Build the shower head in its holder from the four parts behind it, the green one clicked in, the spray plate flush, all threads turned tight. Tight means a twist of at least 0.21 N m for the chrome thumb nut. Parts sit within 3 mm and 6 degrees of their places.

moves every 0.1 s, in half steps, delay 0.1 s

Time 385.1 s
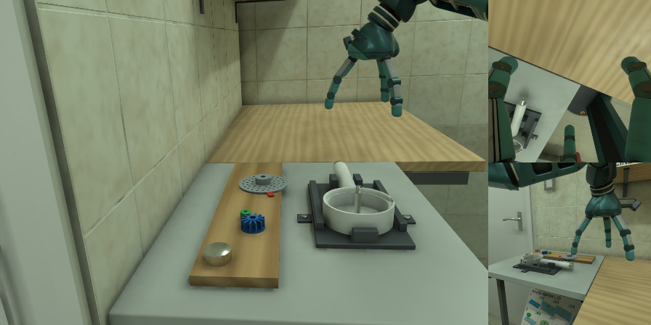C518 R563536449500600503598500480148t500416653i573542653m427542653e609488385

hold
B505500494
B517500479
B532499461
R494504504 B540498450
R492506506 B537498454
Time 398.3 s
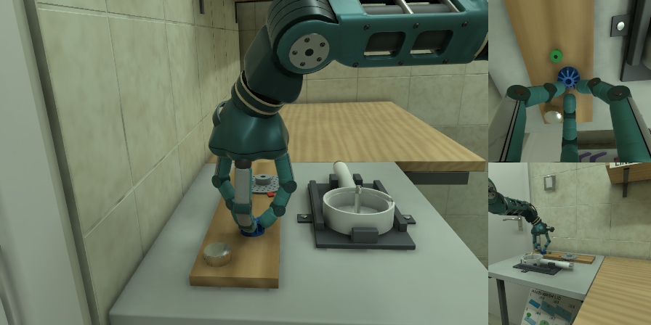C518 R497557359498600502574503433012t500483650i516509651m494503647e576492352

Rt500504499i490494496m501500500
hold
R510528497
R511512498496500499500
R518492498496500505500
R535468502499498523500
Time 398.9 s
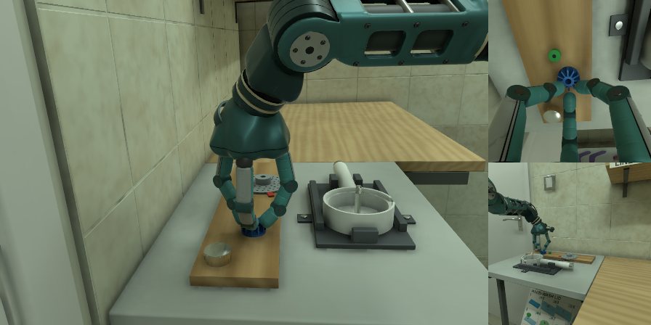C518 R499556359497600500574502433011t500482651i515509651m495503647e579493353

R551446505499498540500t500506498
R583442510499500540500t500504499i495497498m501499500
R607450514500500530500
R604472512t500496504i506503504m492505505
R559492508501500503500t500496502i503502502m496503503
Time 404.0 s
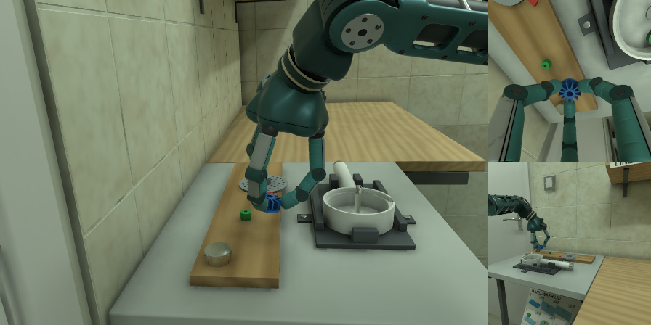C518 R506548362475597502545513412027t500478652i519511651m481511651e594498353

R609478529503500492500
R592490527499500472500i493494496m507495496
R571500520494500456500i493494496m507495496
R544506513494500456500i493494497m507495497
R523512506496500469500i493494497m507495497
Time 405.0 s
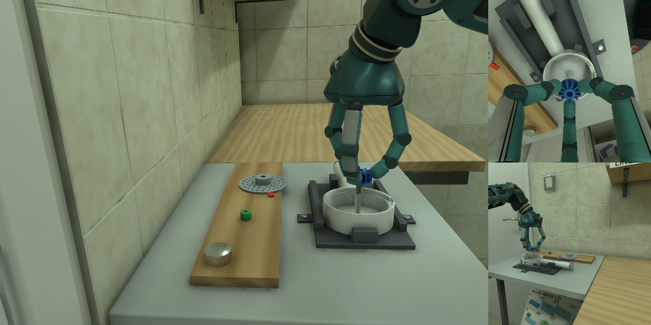C518 R535545370500600500547500412028t500478652i519511651m481511651e608499355

Ri493494497m507494497
R500504500i493493496m506494496
R500506500t500507497i493493496m506494496
R502510501i493493496m506494496
R500510500i493493496m506494497
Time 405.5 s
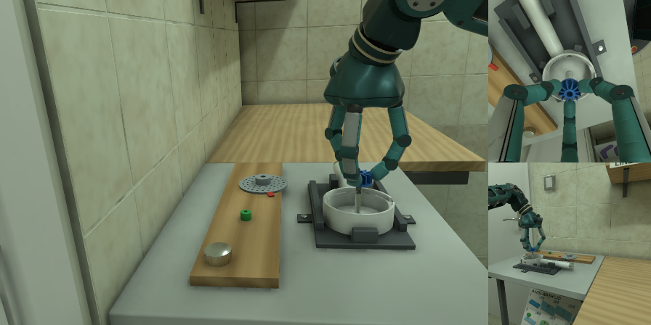C518 R535546370500600500547500412027t500478651i519511651m481511651e608499355

R500512500i494493496m506494497
R500512500i494493496m506494497
R500512500i494493497m506494497
R500510500i494493497m506494497
R500510500i494493497m506494497
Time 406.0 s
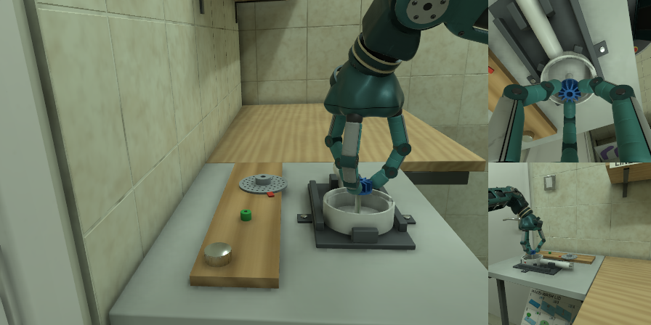C518 R535549370500600500547500412028t500478651i519511651m481511651e609499355

R500512500i494493497m506494497
R500512500i494493497m506494497
R500510500i494493497m506494497
R500510500i494493497m506494497
R500512500i494493496m506494497
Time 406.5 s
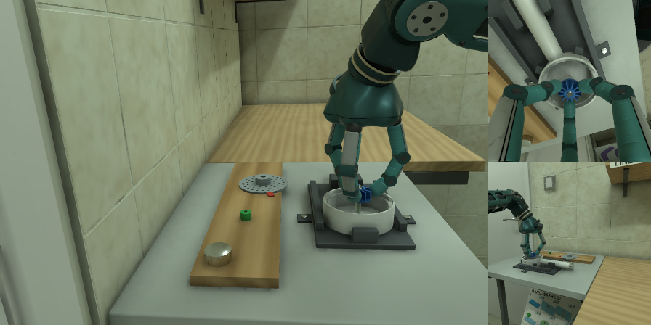C518 R535552370500600500547500412028t500478651i519511651m481511651e609499355

R500512500t500508497i494493496m506494497
R500512500i494493497m506494497
R500512500i494493497m506494497
R500510500i494493497m506494497
R500510500i494493497m505494497
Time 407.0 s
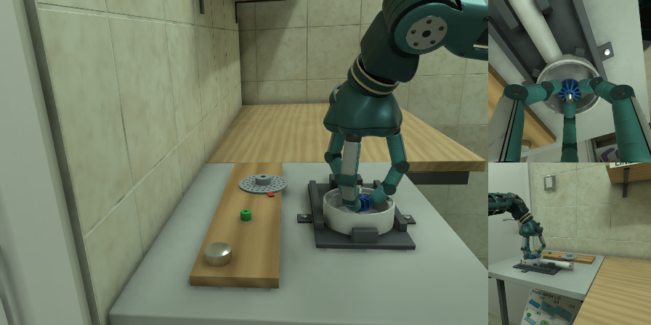C518 R535555370500600500547500412027t500478651i519511651m481511651e609499355

R500512500i494493497m505494498
R500512500i494493497m505494498
Ri494493497m505494497
R500502500i494493497m506493497
Ri494493497m505493497
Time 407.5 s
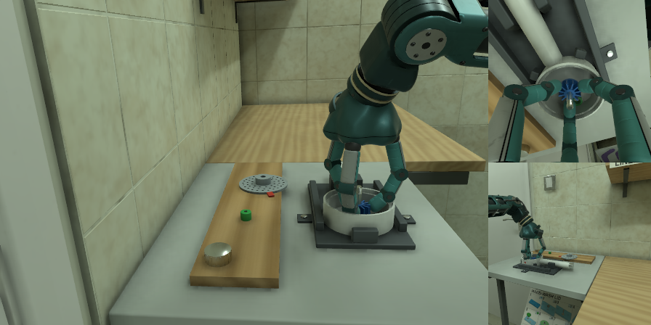C518 R535557370500600500547500412027t500478651i519511651m481511651e609499355

Ri494493497m505494497
Rt500507497i495494497m504494497
R500500500t500503499i498497499m502498499
R500498500t500499500i501500500m499500500
Rt500499500
Rt500499500i501501500m499501500
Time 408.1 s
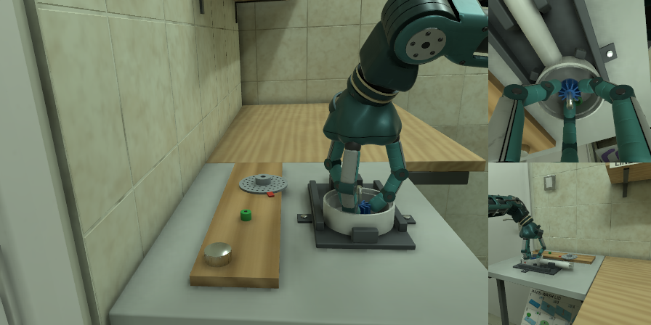C518 R535557370500600500547500412029t500478652i520511651m480511651e609499355

Rt500499500
hold
R500498500
R500482500
R498462499501500503500t500500501i501500501m497501501
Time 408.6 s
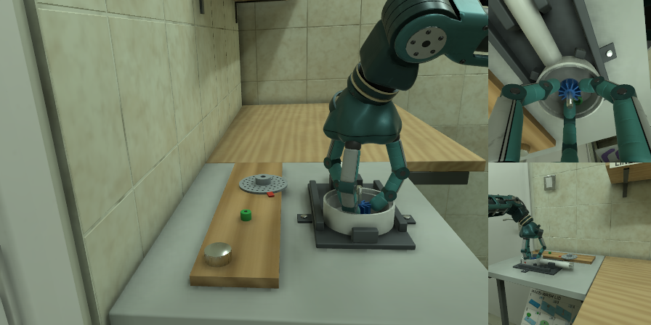C518 R535555370500600500547500412032t500476652i521512651m479512651e609499355

R485446501502504520500t500501500i499500500m501500500
R466440505505506542500t500504498i495497498m505497498
R434454509505512546500t500501500i499499501m502499501
R401474510504516537500t500502500i498499500m501499500
R379494513494518523500t500498501i502501501m498501501
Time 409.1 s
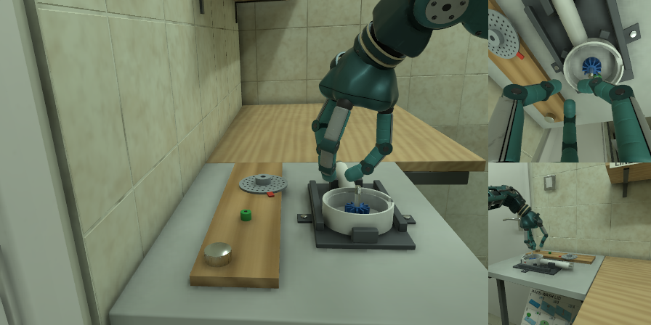C518 R524544371474597504540514409028t500478652i519511652m481511652e613499355

R374508516480516508500t500499501
R397514515460510499500
R432514515448504497500m500500501
R464510513451500500500
R482508509468498502500
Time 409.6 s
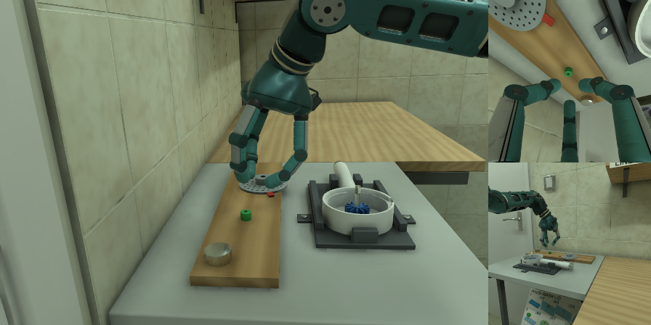C518 R498546374469592475530485406030t500477653i520512652m480512653e586495360

R493506502485498501500
hold
hold
R503500499500500500500
R502500501
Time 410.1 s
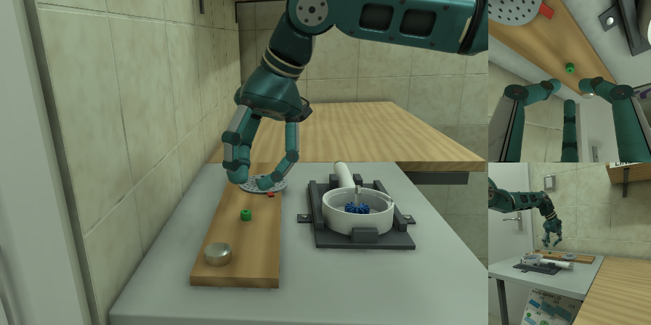C518 R497547374469590468531478408030t500477653i520512652m480512653e584495361

R502502501
R497514497494500504500
R492528491489500509500
R491540489488500511500
R492546491490500509500
